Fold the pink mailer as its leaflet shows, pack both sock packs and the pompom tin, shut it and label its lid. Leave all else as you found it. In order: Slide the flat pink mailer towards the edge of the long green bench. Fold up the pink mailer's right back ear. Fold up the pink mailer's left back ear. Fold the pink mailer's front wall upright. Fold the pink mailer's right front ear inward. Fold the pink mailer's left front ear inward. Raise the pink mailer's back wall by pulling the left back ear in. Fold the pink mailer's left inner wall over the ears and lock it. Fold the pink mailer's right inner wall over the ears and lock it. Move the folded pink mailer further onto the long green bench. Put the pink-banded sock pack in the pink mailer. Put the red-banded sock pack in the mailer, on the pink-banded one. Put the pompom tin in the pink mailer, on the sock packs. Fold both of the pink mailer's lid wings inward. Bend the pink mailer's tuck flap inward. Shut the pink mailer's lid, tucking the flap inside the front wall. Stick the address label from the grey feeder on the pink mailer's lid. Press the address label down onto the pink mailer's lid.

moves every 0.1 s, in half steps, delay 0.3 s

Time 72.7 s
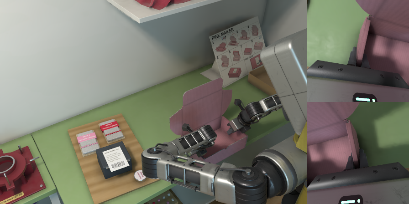C540 R587764511473590534584504555011e669692503 L537766479478591536584500554009e500697410

R503504512507500489500 L490516499497500512500
R505510512511500483510 L484514499493500521510
R505510510509502485509 L484512499495500516509
hold
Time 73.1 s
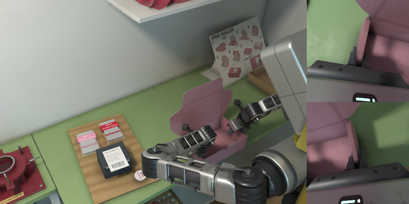C540 R587764511476590536584501554009e667692504 L537766479478591536584499554009e500697409

L490512503501500508500
R500504504
R500508504 L490518503
R500516504 L490522503
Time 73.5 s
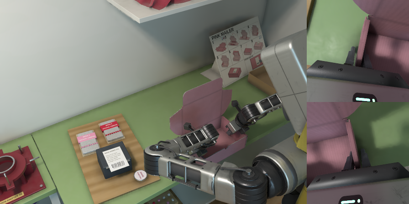C540 R588765512483590540584491554019e664692504 L536766478472590532584508553019e502697412

R500522504 L490524503
R500526504
R500524504
hold
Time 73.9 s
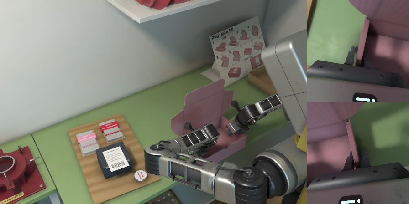C540 R588765512483590541584491554019e663692504 L536766478471590532584509553019e502697413

hold
hold
R494510506501498512500 L497512508510498497500
R490502507495498518482 L501504510515496489481
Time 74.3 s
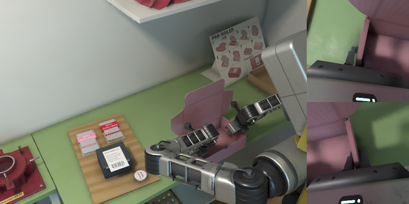C540 R588766512484591539584491554018e663693504 L536766478471591531584509553019e502697413

R491502509499498514500 L501502510514496493500
L496504506508498499500
R498504506504500504500
R498500506 L498500504
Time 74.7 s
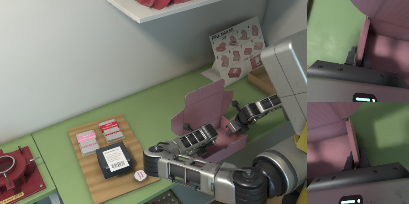C540 R587766512479591536584498555014e666693504 L537766479476591534584502554010e501697411

R498478504e506486502 L498478504
R500454504e508472503 L498454502
R500460500 L500460500
hold
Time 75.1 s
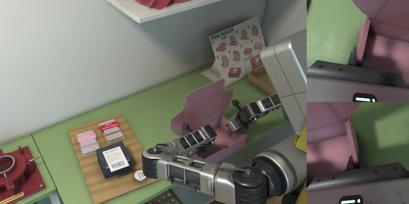C540 R586765512477591535583500555009e667693504 L536765479477591536584500555009e500698410

R500500500 L498498500
hold
B501500499
B510500490
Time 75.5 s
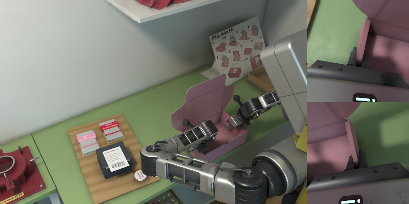C540 R586759513476590537583500555009e668689504 L536759480476590537584500555009e499695410

B525499474
R502504504 L500504504 B538499460
B543499455
B539499460
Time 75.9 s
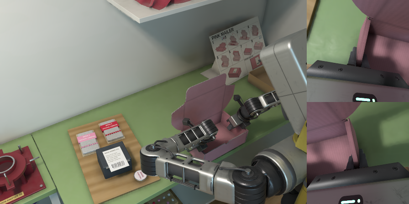C540 R586758513476590537584500555009e668689505 L536758480476590537584500555009e499694412

R500500500500500500500 B526499473
hold
R500496496
R500496496
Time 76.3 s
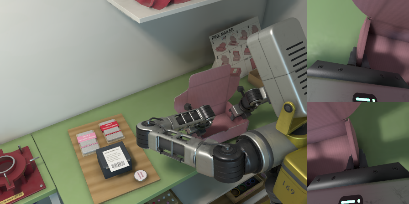C540 R594759532481590539590500543009e674689512 L540759506481590540590500543009e494695441

L498500500
hold
hold
R469504512500502500500 L467504514500502500500
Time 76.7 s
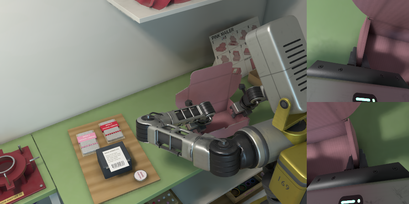C540 R595758534482590540591500542009e675689513 L541759509482590540591500542009e494695445

R438508526500504500500 L432508533
R428512537 L423512543500504500500
R441514538500504500500 L435514545
R468520526 L464518529
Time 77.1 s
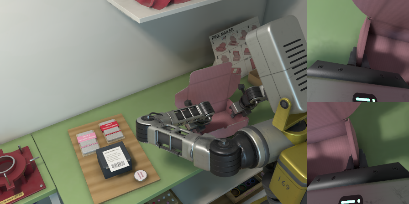C540 R593759535481590540591500542009e672689514 L539759510482590540591500541009e493694444

R491526509 L487524509
R500522502 L498522500
R502514500 L498514500
hold
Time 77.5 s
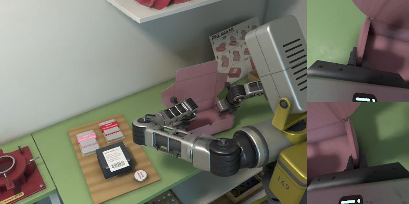C540 R580762542483590540592500539009e659692516 L525762519483590540592500539009e491694442

R502506500
hold
hold
R502504500502500500521 L500504500502500502521
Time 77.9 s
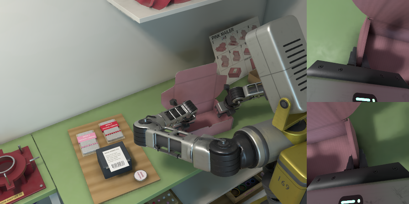C540 R580765542483590540592500539009e658694516 L525765519483590540592500539009e492696442

hold
hold
L500506498
R502494498 L500482498
R502472494 L500438498e490464499
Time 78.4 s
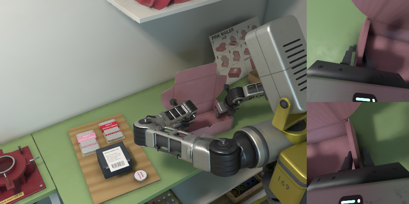C540 R580765542483590540592500539030e658694516 L525765519483590540592500539030e492696442

R502452494e510472503 L500400500502500500500
R504448494e512470503 L496392498
R503450492e510470503 L473412492498500500540
R503450492 L438448480498500500540
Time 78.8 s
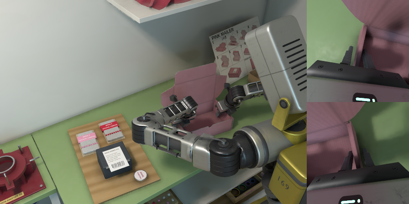C540 R580761542483590540592500539030e659693516 L525756519483590541592500539030e490693442

R504448494 L412476472498500498540
R504450496 L402494469496500498536
R508452501500484498500 L400502469496498498500
R513456509498458496500 L397506467496498498500
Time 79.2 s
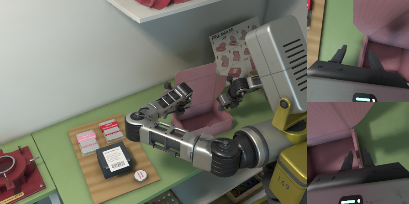C540 R582750540483590540592500539030e661686517 L516740516483590540592500539075e486683436

R519462515498438494500 L397504467
R523470520498432494500 L399504467498500498500
R528474524498430494514 L399504467496500498500e489492455
R530476524498430494500 L397504467496498498500
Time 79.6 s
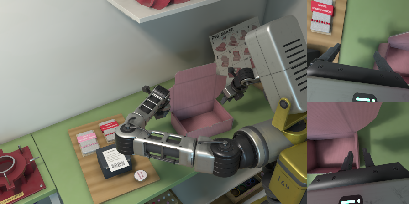C540 R583741541478590537585499553030e666681516 L496740509484591537592500540102e479683422

R530476524498430494500 L397504467496498498500
R530476524497430492500 L399506467
R532474524497430492500 L399504467496500500500
R534474524498430494500 L397504467496500500500
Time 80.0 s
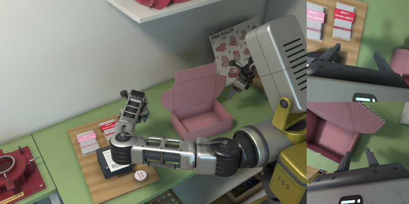C540 R590734546466592518542497591044e676678513 L471741501485593535591500540102e476682411

R534476524498430494500 L397504467496500498500
R534478524498430494500 L399504467
R525482518500446494500 L399504467498498500500
R513492509500474498500 L399504467498498500500
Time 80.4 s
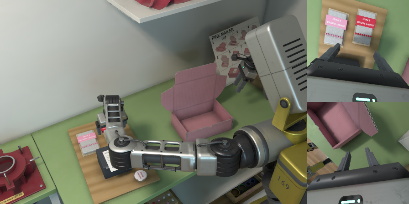C540 R596729551466594501497498600044e677678513 L451742495486594532591500540102e476683407

R502498502 L422502475498500500500
L463500489
hold
hold
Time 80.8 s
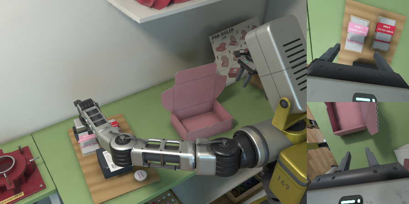C540 R601725555471595487460500592044e672677515 L427743487487594530591499541102e477684411

hold
hold
hold
hold
R502498500 L500498500
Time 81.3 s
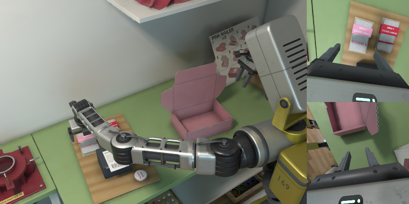C540 R601725554471595487460500592044e672677515 L425743486487594530591500541102e477684414

L500498498
hold
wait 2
L507528510
L511556515500502500500
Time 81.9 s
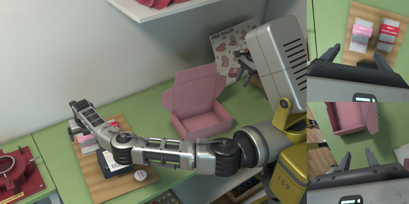C540 R602725554471595488460500592044e672677515 L425743486487594530591500541102e477684413

L507568512
L502568504500502500500
L500568500
L500564500
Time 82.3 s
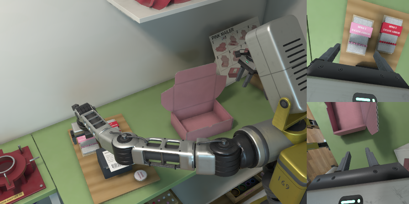C540 R602725554471595487460500592044e672677515 L426751488487595530592500540102e478687415

L500538500
L500512500
hold
L500500500500500500460
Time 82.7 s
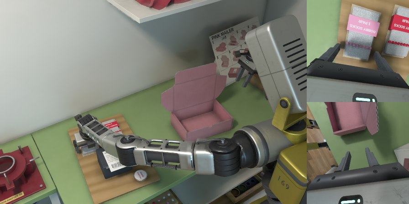C540 R602725554471595487460500592044e672677515 L426765488488595530592500540102e480693419

L500500500500500500460
L500500500500500500460
L500500500500500500490
L500492500500500500490
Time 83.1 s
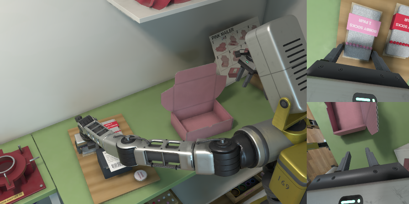C540 R602725554471595487460500592044e672677515 L426765488487595530592500540088e480694420

L500456500500500500490
L500422500
L500440498
L500480500
L500500502
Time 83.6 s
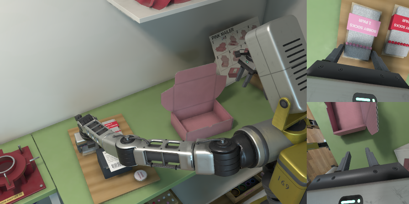C540 R602725554471595487460500592044e672677515 L426761488487594530592500540083e479692419

hold
hold
hold
L500500500
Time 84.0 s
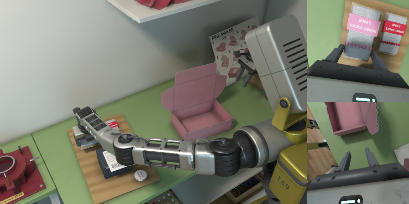C540 R602725554471595487460500592044e672677515 L426754488487595530592500540083e478689417

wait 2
L504454500
L514414503500502500500e490456477
R502500498 L549424509500516500500
L585460516500532500500
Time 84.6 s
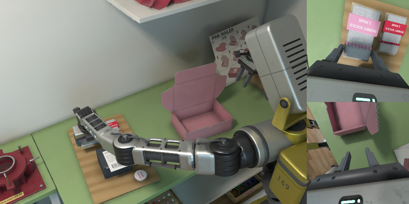C540 R602725554471595487460500592044e672677515 L426753488487595530592500540083e478689416

L604486521500542500500
L610496520500550498500
L612500520500552498500
L612502520500552500500
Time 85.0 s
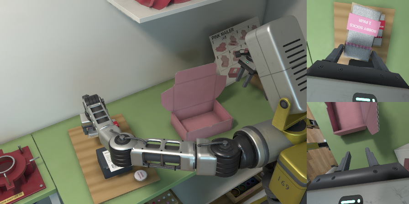C540 R602725554471595487460500592044e673677515 L439739491491594532597501524083e476682409

L614502522500554500500
L614502520500554498500
L612500518500552498500
L610500518500552498500e504498530
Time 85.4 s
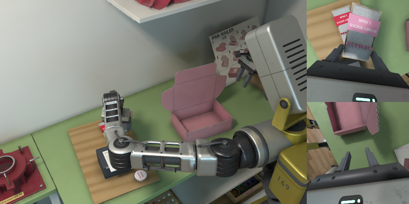C540 R602725554471595487460500592044e673677515 L460739494502594533600501491083e476682406

L612500520500552500500e507498540
L612498520500552500500e509502545
L609500516500552500500e511504547
L608500519500552498500e516504555
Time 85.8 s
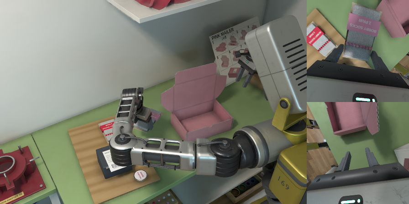C540 R602725554471595487460500592044e672677515 L488739499517595528585500448083e476683411

L606500525500552498500e523506567
L604500531500550500500e529502574
L597500543500532500500
R500498500 L592500556500512500500
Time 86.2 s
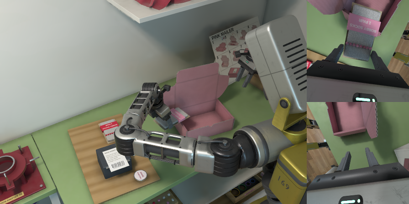C540 R602725554471595488460500592044e673677515 L512739504526595519558500418083e479683421

L589504562
L582514558502500498500
L559548542
L532584522502500500500
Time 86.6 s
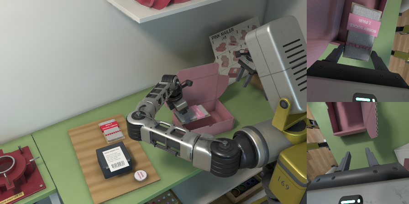C540 R602725554471595488460500592044e673677515 L534739514529595513540500408083e487684439

L511602509
L502602502
L498576498
L498546498
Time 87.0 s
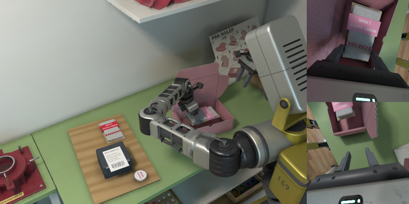C540 R602725554471595488460500592044e673677515 L545752522530595513540500408083e496689450

L498518500
L500504500500500500513
L500500500
hold
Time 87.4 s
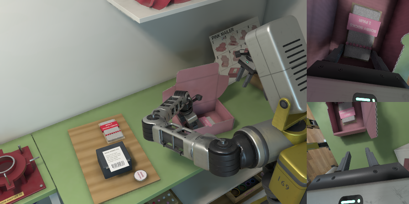C540 R602725554471595488460500592044e672677515 L545766522530594513540500408083e499698450

hold
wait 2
L500454500
L500408500
L496388500
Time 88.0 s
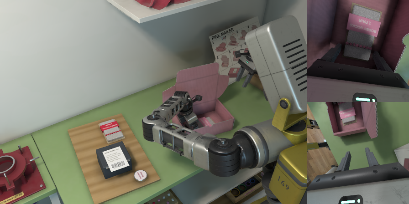C540 R602725554471595487460500592044e673677515 L545767522530594513540500408096e499698450

L488400499498496500506
L454428499498476500500e475454480
L418460496500456500500e461470459
L395486493500446500500
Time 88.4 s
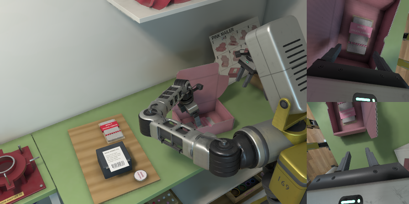C540 R602725554471595487460500592044e673677515 L544751522530594514540501408096e496691450

L391500494500444500500
L391504496500444500500
L389504494500444500500
L387506492500444500500
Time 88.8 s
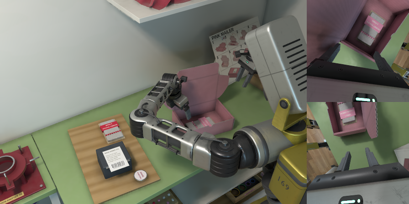C540 R602725554471595487460500592044e673677515 L526740521524595522568500427102e489684442

L387506492500444500500
L389504492500444500500
L389504492500444502500
L389504492500444502500
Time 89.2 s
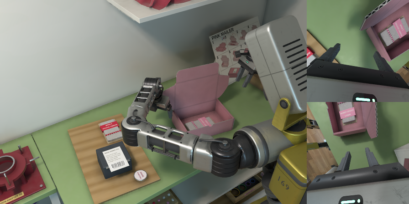C540 R602725554471595487460500592044e673677515 L501741519513594530593500462102e483684432

L389504490500444500500e497494492
L387504490500444500500e500492502
L389504490500446500500
L391504490500456502500
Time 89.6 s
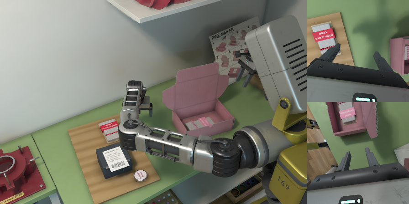C540 R602725554471595487460500592044e673677515 L477742517499594533600500504102e481684428

L399500491500468502500
L439502494500484500500
hold
L500500500500500502500
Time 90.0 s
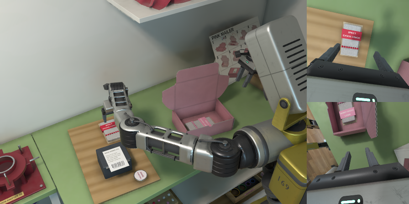C540 R602725554471595488460500592044e673677515 L452743515487595530592500540102e482683429

hold
hold
hold
L500528504
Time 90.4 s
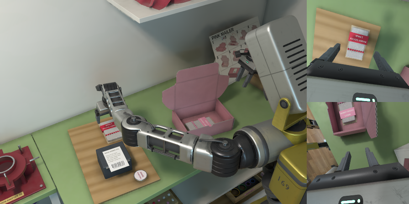C540 R602725554471595488460500592044e673677515 L447743514486594529590500545102e483684432

L500556504
L502570504
L502568502
L500566500
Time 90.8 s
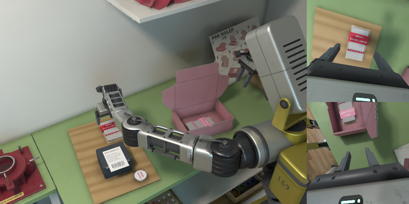C540 R602725554471595488460500592044e672677515 L447745515485594530590500545102e484685432

L500560500
L500538500
hold
hold
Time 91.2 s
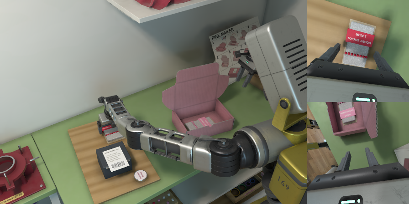C540 R602725554471595487460500592044e673677515 L448762515486595529590500544102e486692436

L500498500500500500460
L500500500500500500460
L500500500500500500460
L500500500500500500490
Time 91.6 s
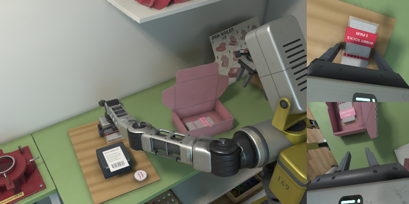C540 R602725554471595487460500592044e673677515 L448765515486594530590500544102e487694437

L500492500500500500490
L500456500500500500490
L498422500
L500440500
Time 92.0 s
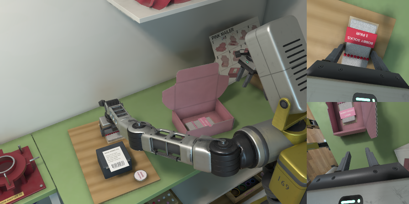C540 R602725554471595487460500592044e673677515 L448765515486595529590500544083e487694437

L502480500
L500500500
hold
hold
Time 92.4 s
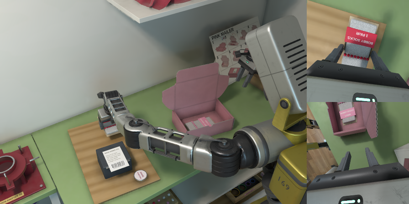C540 R602725554471595488460500592044e672677515 L448753515485594529590500544083e485689434

hold
L504456500
L514416497500504500500
L545424489500522500500
L579460480500540500500
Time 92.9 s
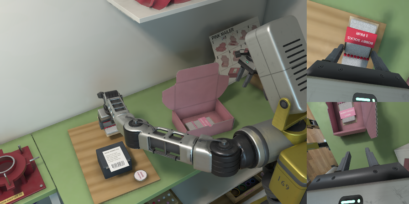C540 R602725554471595487460500592044e673677515 L448754515486594529590500544083e485689434

L597484475500552500500
L606494475498558498500
L610500472498560498500
L608502472500562498500e492498472
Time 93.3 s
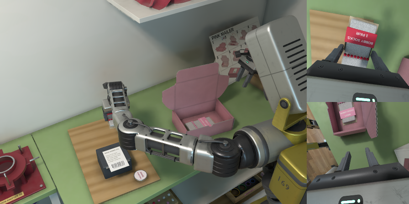C540 R602725554471595487460500592044e673677515 L457740513489594532595501530083e480682425

L608504472500562498500e495494480
L608502474500562498500
L609502486500562498500
L608502502498560500500
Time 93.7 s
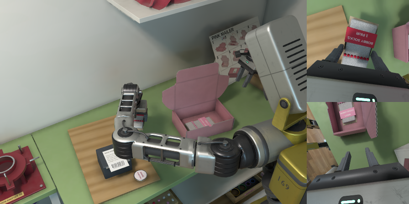C540 R602725554471595487460500592044e672677515 L480739507504594533599501486083e478682417

L606502523498560500500
L601500537500560498500
L597500543500560498500
L597500543500558500500
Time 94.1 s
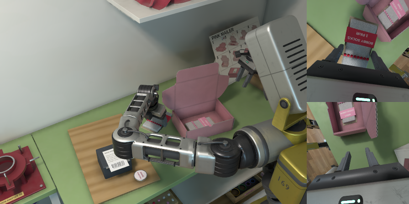C540 R602725554471595487460500592044e672677515 L504739504518595527582501443083e478682419

L597500545502544500500
L594500548502528500500
L594500548500514500500
L589506546e556498562
